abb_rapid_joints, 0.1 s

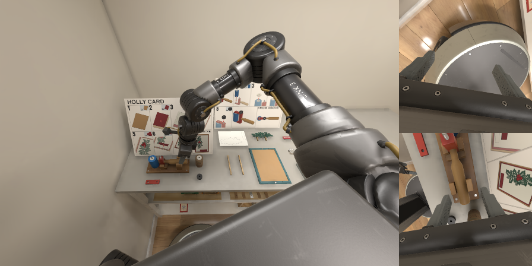R joints 102 18 -119 117 -49 -8 -64, 459 -76 914, 10 24 -97, 93 -36 0, 56. L joints 18 -9 138 44 13 -39 -122, 114 250 378, 12 -23 -97, 36 -89 26, 110. Torso joints 752. Head -22 49. Camera 123 -29 1445, 61 -25 -75, -37 -93 0
T_ROB_R: MoveAbsJ [102.2,17.7,-119.3,116.8,-48.9,-7.5,-64.0], vmax, fine, tool0;
T_ROB_R: g_MoveTo 56.4;
T_ROB_L: MoveAbsJ [17.6,-8.8,138.5,44.4,13.4,-38.9,-122.3], vmax, fine, tool0;
T_ROB_L: g_MoveTo 110.0;
Set_torso [752.0];
Set_head [-21.8,48.6];

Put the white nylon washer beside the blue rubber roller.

T_ROB_R: MoveAbsJ [105.2,17.8,-122.1,118.9,-54.8,-2.3,-62.0], vmax, fine, tool0;
T_ROB_R: g_MoveTo 34.4;
T_ROB_L: MoveAbsJ [17.5,-8.7,138.5,44.1,13.4,-38.7,-122.2], vmax, fine, tool0;
